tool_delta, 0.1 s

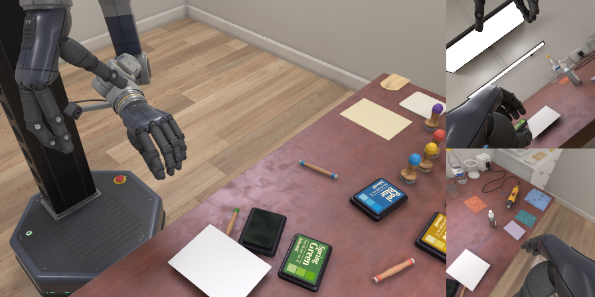R -179 319 444, 43 90 6, -52 31 -79, 96, tips 15 -12 123, 21 106 124, 4 106 125, -13 107 122, -28 104 102. L -117 509 522, 38 72 -58, -40 70 60, 28, tips 15 -25 124, 21 -68 125, 4 -68 125, -13 -69 121, -28 -71 110. Camera 1370, 0 66 75, 100 1 0

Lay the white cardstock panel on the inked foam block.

R500500500500500500500 L499500497500500500501t500501500i500499500m500500500r500501500l500500500
